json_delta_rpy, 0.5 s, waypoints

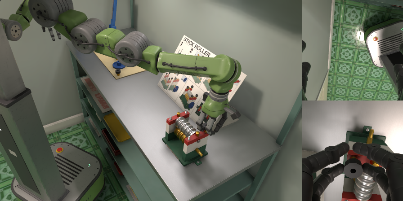R 130 -826 159, 0 0 -100, -93 37 0, 3, tips 18 -11 144, 18 8 143, -18 21 147, -18 -20 146. L 418 256 162, 0 0 -100, -38 -92 0, 126, tips 18 74 147, 18 -74 147, -18 -74 147, -18 74 147. Base. Camera -535 -936 809, 68 36 -63, 48 -88 2

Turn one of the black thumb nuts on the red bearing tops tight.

{"right": {"position": {"x": -11.6, "y": 16.6, "z": -0.2}, "rotation": {"roll": -0.1, "pitch": 0.3, "yaw": -67.8}, "grip": 0.16, "thumb": {"thumb_x": 0.0, "thumb_y": -6.6, "thumb_z": 2.9}, "index": {"index_x": 0.0, "index_y": 10.3, "index_z": 4.0}, "middle": {"middle_x": 0.0, "middle_y": -5.7, "middle_z": 0.0}, "ring": {"ring_x": 0.0, "ring_y": 4.4, "ring_z": 0.0}}, "left": {"position": {"x": 0.2, "y": 0.1, "z": -0.1}}, "base": {"forward": -0.2, "left": -0.1, "turn_left": 0.0}}
